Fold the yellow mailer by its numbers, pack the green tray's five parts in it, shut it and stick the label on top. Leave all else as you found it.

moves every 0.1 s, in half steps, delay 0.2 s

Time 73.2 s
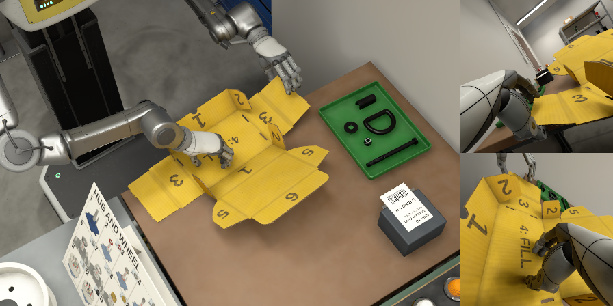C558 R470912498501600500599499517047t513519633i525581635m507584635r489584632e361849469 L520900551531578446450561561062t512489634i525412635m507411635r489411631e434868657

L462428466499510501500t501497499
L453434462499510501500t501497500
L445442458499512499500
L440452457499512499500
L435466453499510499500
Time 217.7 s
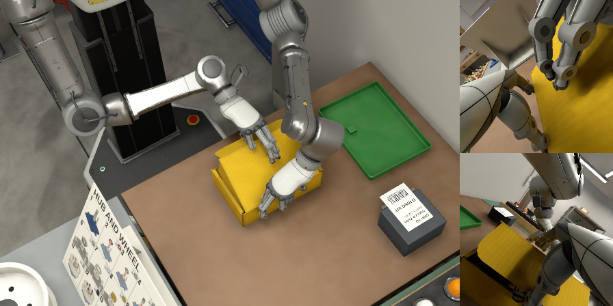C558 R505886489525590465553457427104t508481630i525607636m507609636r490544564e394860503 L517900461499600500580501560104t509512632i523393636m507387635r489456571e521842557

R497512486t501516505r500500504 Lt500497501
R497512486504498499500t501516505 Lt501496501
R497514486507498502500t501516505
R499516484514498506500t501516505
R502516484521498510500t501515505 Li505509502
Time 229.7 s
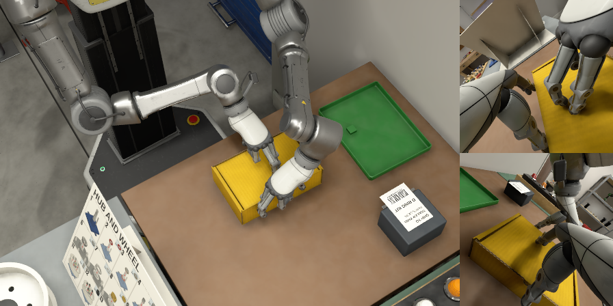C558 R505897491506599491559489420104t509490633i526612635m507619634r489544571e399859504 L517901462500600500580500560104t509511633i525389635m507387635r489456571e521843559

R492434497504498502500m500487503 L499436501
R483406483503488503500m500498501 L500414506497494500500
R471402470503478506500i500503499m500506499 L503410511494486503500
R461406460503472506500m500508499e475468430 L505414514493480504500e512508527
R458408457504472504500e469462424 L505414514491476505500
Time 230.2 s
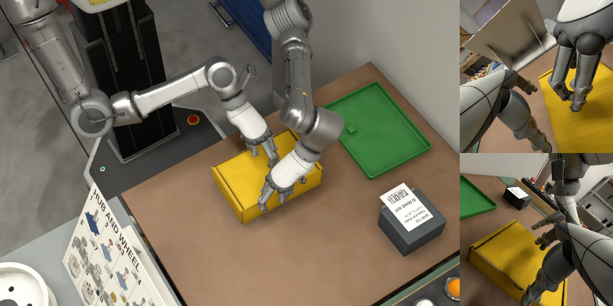C558 R502884489505600493563492423102t509490633i526609636m507606637r489544571e398856497 L517888462500600499578501562104t509511633i525390636m507387635r489456571e525842563

R457408452504472504500 L507416516491474505500
R459408454501470504500 L507416519490472507500
R460410455501470504500 L508418520490472507500
R458410457503472506500 L509416521490472507500
R460410455503472506500 L508416520490472507500
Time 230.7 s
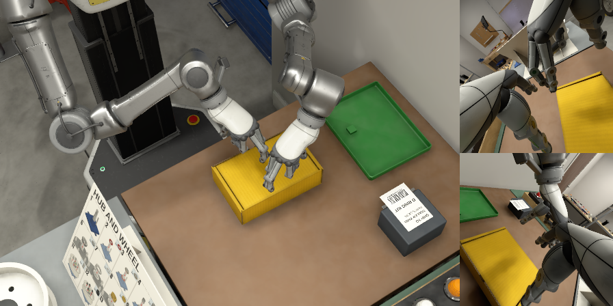C558 R493861478502600496581496442104t509490633i526611635m507612636r489544571e390846479 L519867466497599490562510577104t509511633i525390636m507387635r489456571e527845571

R460410455503472506500 L510416519490470507500
R459410454504472504500 L510416519490470507500e496506504
R459410454504472504500 L507418519491472505500e494506500
R458410457501472504500 L507418519491472505500e496502496
R458408457501472504500 L507418519489472505500
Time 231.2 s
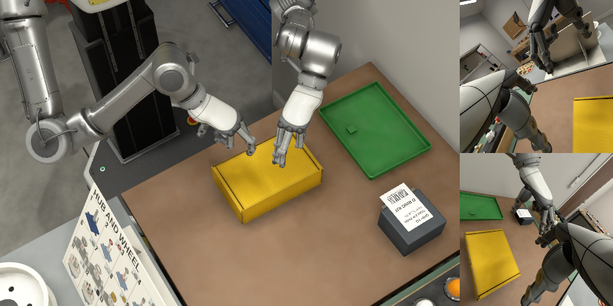C558 R483838466499600499593501464104t509490633i526611635m507612636r489544571e385831464 L522845470495598480540521589104t509511633i525390636m507387635r489456571e527847575

R458410457503472506500 L507418519489472505500
R461410457504472504500 L507418519490472504500
R460410455504472504500 L508416520491472505500
R461412457503472506500 L508418520490472507500
R472438471501480504500 L504444513493482504500
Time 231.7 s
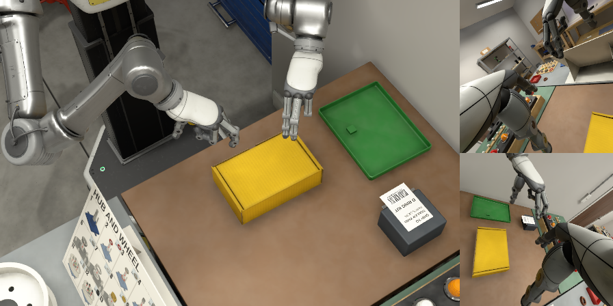C558 R473815454495600500599505489104t509490633i526611635m507612636r489544571e380813453 L524824474497595469515531594104t509511633i525390636m507387635r489456571e527846573

L501474507
L500496503500498500500
R500500503
hold
hold
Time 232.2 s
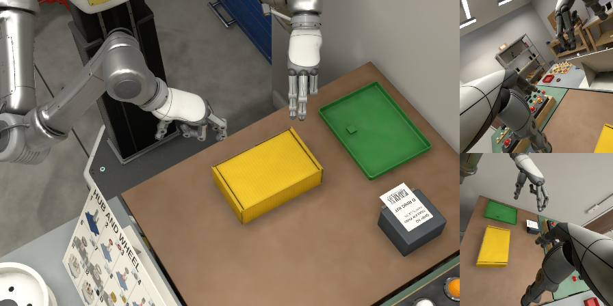C558 R468805449493600500600507500104t509490633i526611635m507612636r489544571e379807450 L525815476498594465504535594104t509511633i525390636m507387635r489456571e528845570

B493501501
B479504503
B463507506
B451509507
B448510508
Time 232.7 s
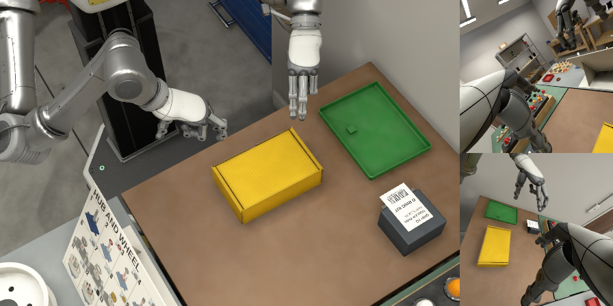C558 R468806452492600500600508501104t509490633i526611635m507613636r489544571e377807457 L524816479498594466503534594104t509511633i525390636m507387635r489456571e525845579

B452509507
B464507506
B480503503
hold
hold
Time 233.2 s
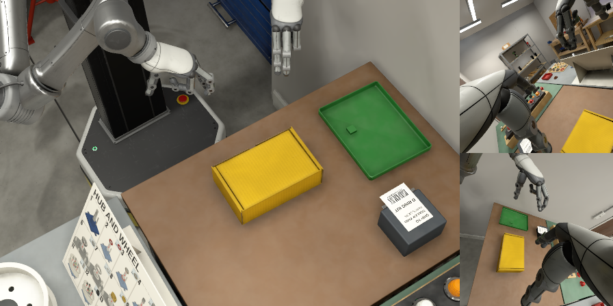C558 R461804479493600499600507503104t509490633i526611635m507613636r489544571e372807476 L517814508500594465501535594104t509511633i525390636m507387635r489456571e517845601

hold
hold
hold
hold
hold
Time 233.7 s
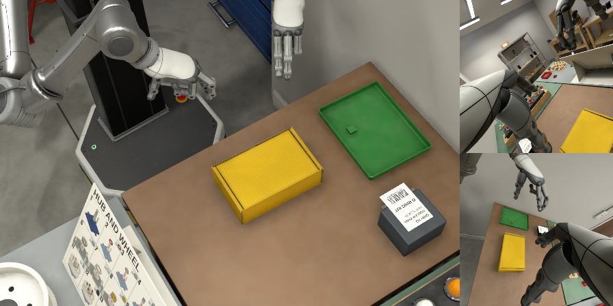C558 R462805476493600500600507503104t509490633i526611635m507613636r489544571e372807475 L518815505499594466501534594104t509511633i525390636m507387635r489456571e517845600

hold
hold
hold
R497498506 L497498506
R497504506e503508500 L497504506e500506497
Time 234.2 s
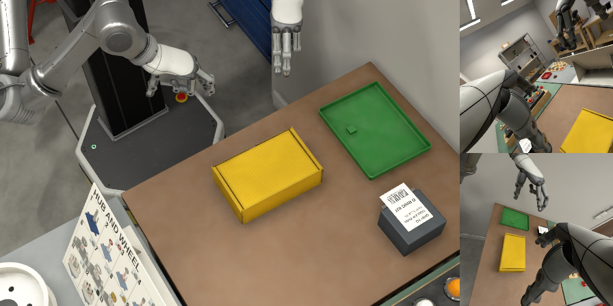C558 R462805477493600500600507503104t509490633i526611635m507612636r489544571e372807475 L518815505499594466501534594104t509511633i525390636m507387635r489456571e517845600

R497516503e503518500 L498514504e500516497
R499528501e503530500 L500528500e500528497
R500538500e503538500 L500538500e500536497
R500546500e501546501 L499548501e499546501
R500554503e500552503 L499554501e497550506
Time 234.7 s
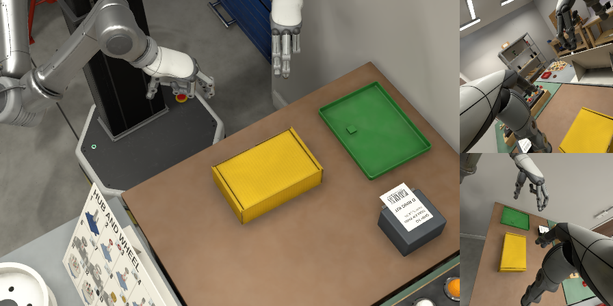C558 R461809477493600499600507503104t509490633i526611635m507613636r489544571e372812476 L517819506499594465501535594104t509511633i525390636m507387635r489456571e517850601

R498550504e500550503 L497550503e497548503
R498544504e501544501 L498542504e499544499
R497538503e503542500 L498540504e500542497
R499542501e503544500 L499542501e500542497
R499540501e503542500 L499540501e502540496
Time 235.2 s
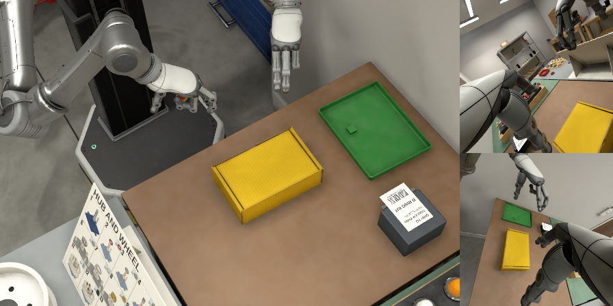C558 R462822477493600499600507503104t509490633i526611635m507613636r489544571e371825476 L517832506499594465501535594104t509511633i525390636m507387635r489456571e516862602

R499540501e503542500 L499540501e500542497
R499538501e503542500 L499538501e502540496
R498542504e503542500 L499540501e500542497
R498542504e503544500 L500542503e501542499
R499544501e503544500 L500544503e500544500
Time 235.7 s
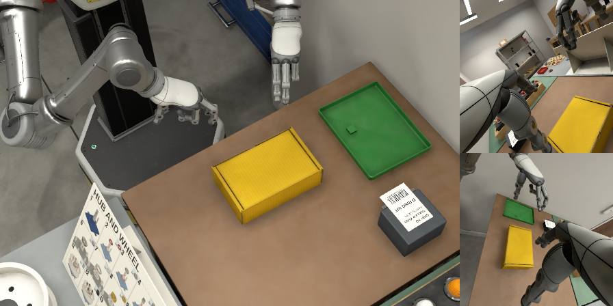C558 R462833477493600499600507503104t509490633i526611635m507613636r489544571e371836476 L517843506499594465501535594104t509511633i525390636m507387635r489456571e517873601

R499542501e503544500 L499542501e500544497
R499540501e503542500 L499540501e500542497
R499540501e503542500 L499540501e500542497
R500540503e503542500 L500540503e500542497
R498540504e503544500 L498540504e500542497
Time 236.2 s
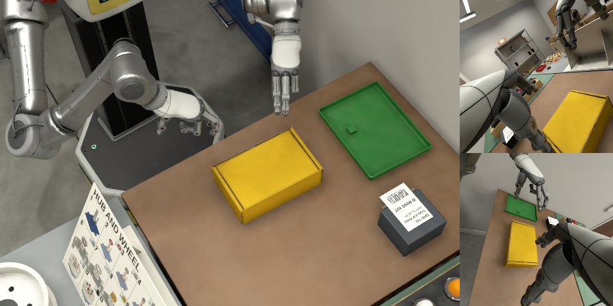C558 R462845477493600499600507503104t509490633i526611635m507612636r489544571e371847476 L517855506499594465501535594104t509511633i525390636m507387635r489456571e517884601

R499542501e503544500 L497542503e501542499
R499538501e503542500 L499538501e502540496
R499530501e506536497 L499530501e503536492
R500518503e506524497 L499518501e503524492
hold
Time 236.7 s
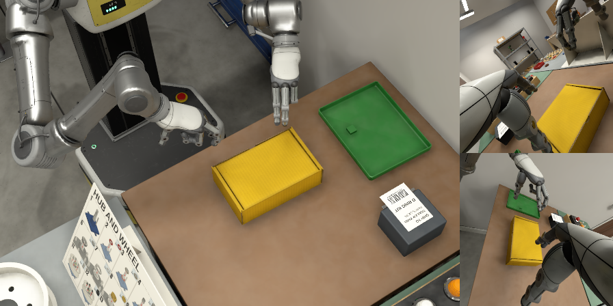C558 R462855477493600499600507503104t509490633i526611635m507612636r489544571e372857476 L517865506499594465501535594104t509511633i525390636m507387635r489456571e517895601

hold
R497498503
hold
hold
R516512491501494499500t501504501i500499500m500498500 L536512483490490498500t501495501i501499500m500502500
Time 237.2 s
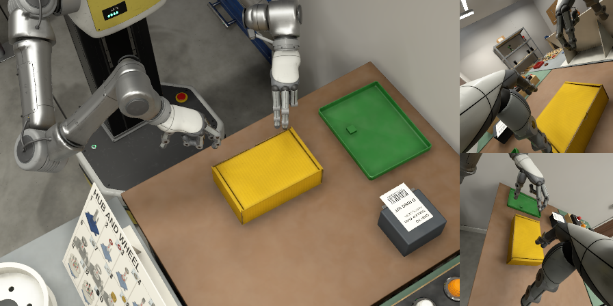C558 R462857477493600499600507503104t509490633i526611635m507612636r489544571e372859475 L517867506499594465501535594104t509511633i525390636m507387635r489456571e517896600

R534524480500488497500t501507501i500496500m500495500 L574522466479480495500t501492501i501502500m500505500
R542530475500486497500t502510501i500494500m500492500 L596532457475474493500t502490501i500506500m500508500
R544530474499486496500t502510500i500494499m500490500 L596532457474474492500t502490500i500509500m500510500
R541528474499486496500t502509500m500489500 L593530457474474492500t502490500i500510499m500511500
R539528475499486496500t502509500i500495499m500489500 L593528457472474493500t502490500i500510500m500511500
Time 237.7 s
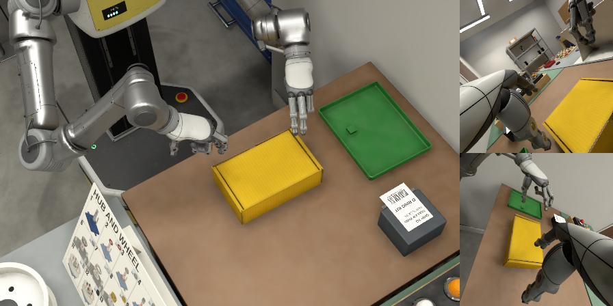C558 R468862473494600500599506511090t510499634i525603637m507606636r489544571e377860476 L532871499508589454490546588090t510501634i525395636m507394635r489456571e513901604

R539528475502486496500t502510500i500493500m500489500 L593530457472472493500t502490500i500510500m500511500
R541530474502486496500t502510500i500491500m500490500 L593532457474472492500t502489500i500510500m500511500
R541528474500486494500t502509500i500490500m500490500 L593530454474472492500t502490500i500511500m500511500
R541528474499486496500t502509500i500490500m500489500 L593530454474472492500t502491500i500511500m500511500e467502457
R539528475499486496500t501507500i500490500m500494500 L593530454474472492500t501496500i500507500m500507500e481492458
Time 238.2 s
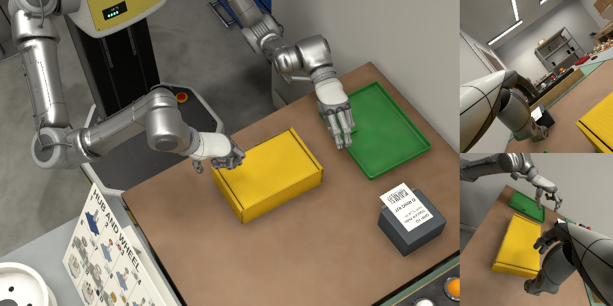C558 R480870466497600501597503524060t513514634i525592636m507589636r489544571e384860478 L557879487525576440475565572057t513485634i526412636m507412635r489456571e505904599

R537526478499488496500t500502500i500495500m500495500 L586528458474474492500t500496499i500502499m500502499r500500499e483486451
R523514487t500502500i500495500 L554516473t500502500i500502500m500501500r500501500
R509504495499498499500t500502499i500497499m500497499 L518508490492494497500t500499500i500503500m500503500r500500501
Rt501511498i500493499m500494498r500500498 L500496500i500501500m500500501r500500501
Rt500499500i500499500m500500499r500500501 L497496503499498499500t501490499i500504499m500504499r500499498
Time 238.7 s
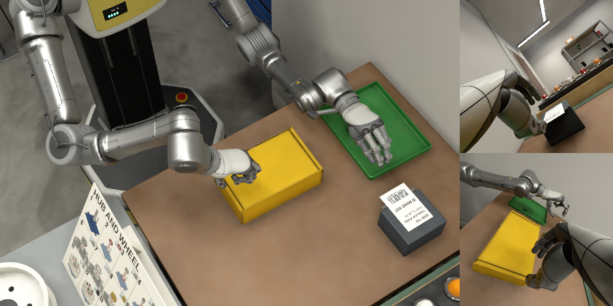C558 R489876461499600500594500533042t514521634i525580636m507579636r489544571e391858479 L578885477540563433468578554042t514479634i525421635m507420635r489457571e503902592

Rt500498501m500502501r500500501 L499498501t500499500i500501500m500501500r500500499
R499500501m500503501 Li500499500
L501504499t500496500i500503500m500503500
L508524485t500499500i500501500m500501500r500500501
L517548468t500493499i500504500m500503499r500500499
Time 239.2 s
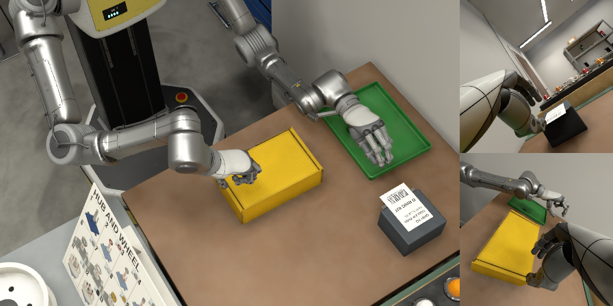C558 R489876461500600500594500533040t514523634i525578636m507578635r489544571e391858479 L578885477541562433468579553037t514476634i526423635m507423635r489457571e501903591

L523556460t500503500i500498500m500499500r500500501
L523546460
L520528463t499504501r500500501
L517510465
L519498467
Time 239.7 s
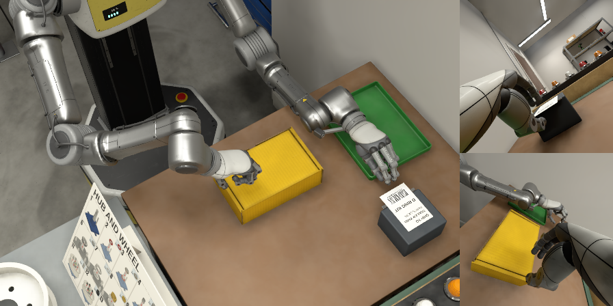C558 R489876461500600500594500533040t514523634i525578636m507578635r489544571e391858479 L583896468541562433468579553035t514474634i526423635m506424635r489457572e502897582

L517498468
L512498481
hold
hold
Lt500497500m500501500
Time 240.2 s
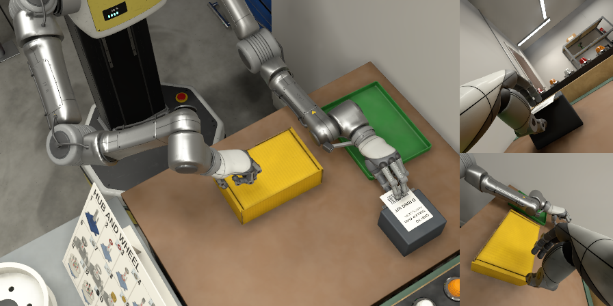C558 R489876461500600500594500533040t514523634i525578636m507578635r489544571e391858479 L587897461541562433468579553036t514475634i526423635m507424635r489457572e504890576

Lt501494500i500504500m500504500
Lt501494500
Lt501495500i500504500m500504500
Lt501496500i500504500m500504500
Lt501496500i500504500m500504500
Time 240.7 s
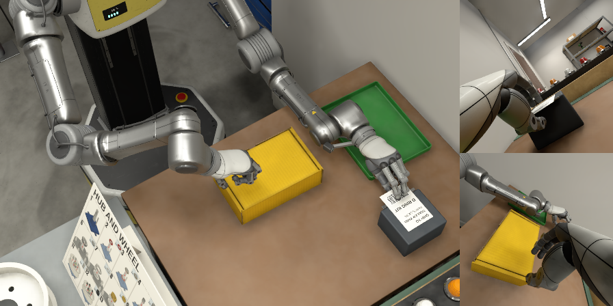C558 R489876461500600500594500533040t514523634i525578636m507578635r489544571e391858479 L587897461541562433468579553027t515470634i526426635m506427635r489457572e504890576

Lt501496500i500504500m500504500
Lt501496500i500504500m500504500
Lt501496500i500504500m500504500
Lt501496500i500504500m500504500
Lt501496500i500504500m500504500
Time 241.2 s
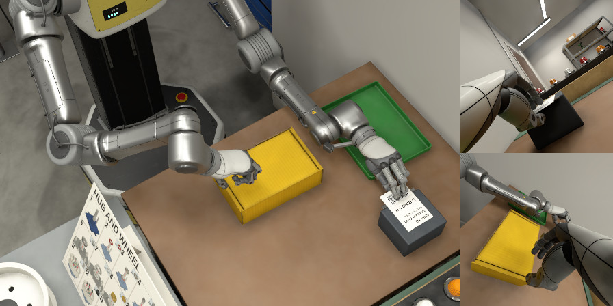C558 R489876461500600500594500533040t514523634i525578636m507578635r489544571e391858479 L587897461541562433468579553014t516464634i526433635m506434635r489457572e504890576

Lt501496500i500504500m500504500
Lt501496500i500504500m500499500
Lt501495500i500504500m500499500
Lt501495500i499500500
Lt500497499i499502499m500501499
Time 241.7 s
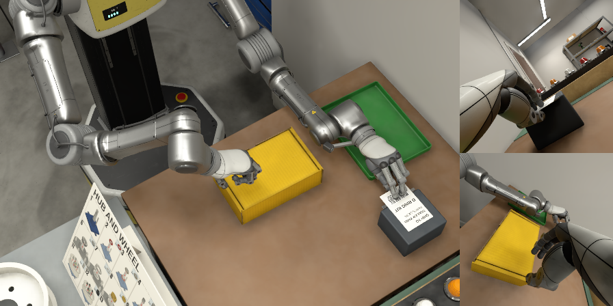C558 R489876461500600500594500533040t514523634i525578636m507578635r489544571e391858479 L587897462541562433468579553006t517460635i526438636m507436635r489457572e504891576

Lt501494497i499504498m500504498r500500498
Lt501491496i499507498m500506498r500500497
Lt501490496i499507498r500500497
Lt500492497m500505498r500500497
Lt500494498r500500497
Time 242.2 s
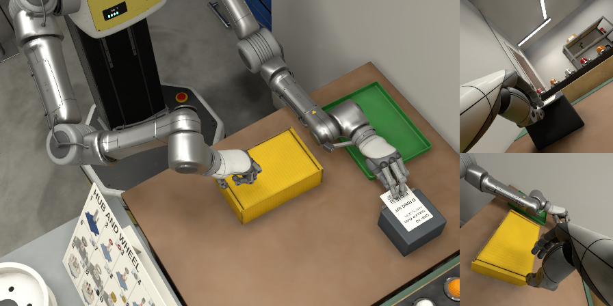C558 R489876461500600500594500533040t514523634i525578636m507578635r489544571e391858479 L587896461541561433468579552001t518455633i525438635m507437635r489457569e504890576

Lt499494498r500500497
Lt499494498r500500497
Lt499494498r500499497
Lt499494498r500499497
Lt499494498r500499497
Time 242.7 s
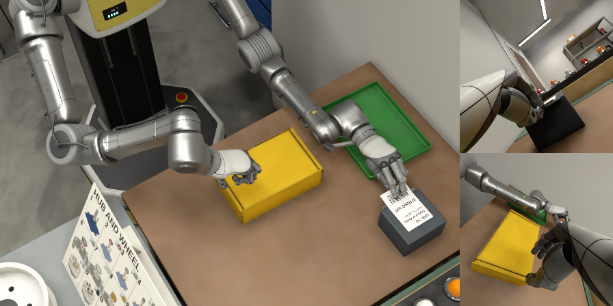C558 R489876461500600500594500533040t514523634i525578636m507578635r489544571e391858479 L587896461541561432468579552000t518455633i525439635m507438635r489456565e504890576

L496492504t499494498r500499498
L492482510t499494498
L488466519t499495498r500498499
L481450530t498495498
L478438536t498496498
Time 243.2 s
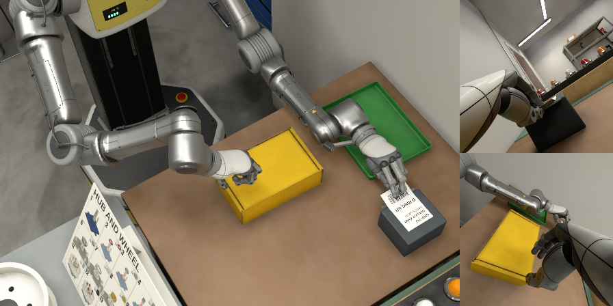C558 R489876460500600500594500533040t514523634i525578636m507578635r489544571e391858479 L587895462541562433468579553000t518454633i525440635m507440634r489455561e504892578

L477438537t498496499
L472430544t498495499
L465424551t498495499
L452432551t498495498
L437446544t498495498m500503499e502520538
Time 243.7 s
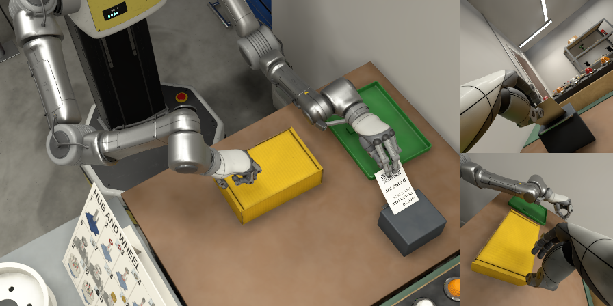C558 R489876461500600500594500533040t514523634i525578636m507578635r489544571e391858479 L581879472541562433468579553000t518454633i525441635m507440634r489453560e505898586

L418470531500502500500t498495498e501522540
L404488522t497495498e492524539
L396498516t497495498e481526530
L393500513500502500500t497495498e480524526
L390502513500504500500t497495498m499502499e483522526
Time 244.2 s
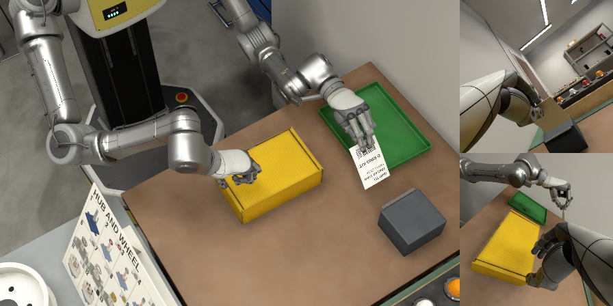C558 R489876461500600500594500533040t514523634i525578636m507578635r489544571e391858479 L562870480541562433468579553000t518454633i525441635m507441634r489453560e502905596

L390502513t497495498e483518523
L390500513t497495498e489514521
L390500513500504500500t497495498e493510517
L392502512t496495498e489510512
L390504513t496495499e487508506
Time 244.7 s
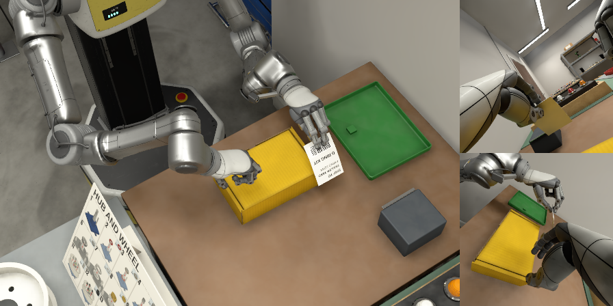C558 R489876461500600500594500533040t514523634i525578636m507578635r489544571e391858479 L534870483540561432469579553000t518454633i525441635m506441634r489453560e498910602

L390502513500502500500t496495499e490504504
L397502512t496495498e503498500
L434500508t496494498i500504499e510494496
L473500503t496494498
Lt496494498
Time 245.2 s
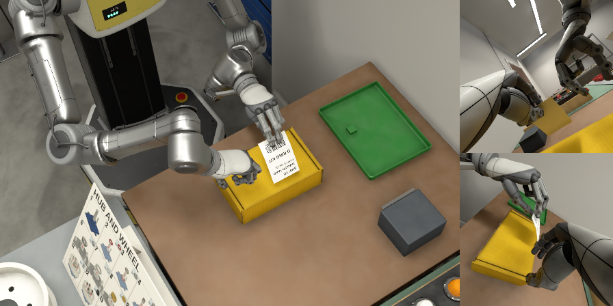C558 R488876461500600500594500533040t514523634i525578636m507578635r489544571e391858479 L508871486539561431470579553000t518454633i525441635m506441634r489453560e496911603

Lt496494498
R504498504 L499502501500502500500t496494498
R537504515500496500500 L500522500t496494498
R574510525500490500500 L500544500t496494497
R597514533500488500500 L500554506t496494497i499504498
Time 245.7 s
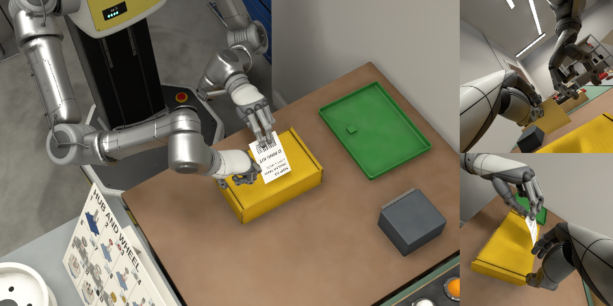C558 R489876461500600500594500533040t514523634i525578636m507578635r489544571e394858480 L506871485539562431470579554000t518454633i526441635m506441634r489453560e496911604

R597516533499490499500 L494552514t496494498m500502500
R582524534499492499500 L489548521t496494498
R562532533499494499500 L488542522t496493498e488514535
R529550533499496499500 L488538519t496493498m500503499
R503564530 L489536518t496494498
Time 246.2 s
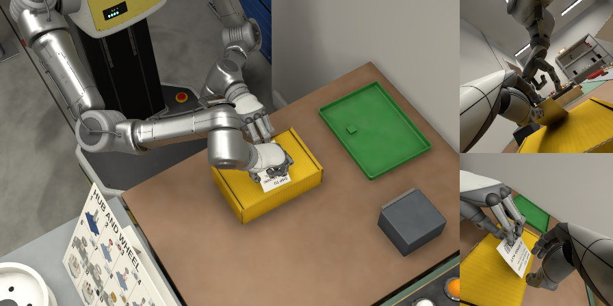C558 R511881469499600501591500541040t514523634i525578636m507578635r489544571e413853488 L505884488538562431470579554000t518454633i526442634m506440634r489453560e490916613

R489556518 L491524511t496494498
R494536508 Lt496493498
R497524503 Lt496493498
R497522503 Lt496493498
R497516503 Lt496493497i499505499
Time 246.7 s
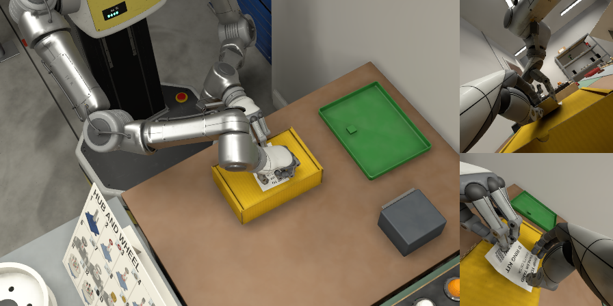C558 R513894473500600500591500542040t514523634i525579636m507578635r489544571e412861490 L503891491538561431470579554000t518454634i526441635m506441635r489453560e488917617

Lt497495498i499504499
Ri501500500m500501501 L501496499504500502500t499498499i500501499m500501499
L504494496507500505500t500499500i500499500m500499500
L505492493508500506500t500501500
Rt500501500 L505494493510500505500i500499500m500499500
